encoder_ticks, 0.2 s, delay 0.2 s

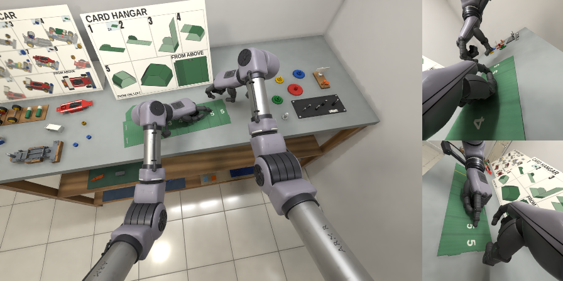R joints 56 -9 54 33 -89 -58, 685 -65 825, 4 10 -99, 34 93 10, 24, tips 16 19 109, 23 74 110, 5 44 75, -11 40 66, -27 38 59. L joints 34 -9 77 42 -78 -51, 634 34 762, 12 -36 -92, -49 79 -37, 0, tips 32 -79 93, 27 -113 120, 5 -40 64, -11 -37 59, -27 -36 55. Torso joints 309. Base. Head -3 64. Camera 223 -3 1402, 44 -2 -90, -5 -100 0
2683,1947,2663,2418,1040,1389,24,16,19,109,23,74,110,5,44,75,-11,40,66,-27,38,59,2431,1947,2923,2527,1161,1467,0,32,-79,93,27,-113,120,5,-40,64,-11,-37,59,-27,-36,55,309,0,0,2048,2013,2777

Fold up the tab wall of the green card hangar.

2679,1947,2670,2417,1037,1391,24,15,19,109,23,73,110,5,44,75,-11,40,66,-27,38,59,2388,1932,2986,2500,1135,1481,0,33,-77,96,26,-103,123,5,-40,63,-11,-37,60,-27,-36,55,309,0,0,2048,2012,2777
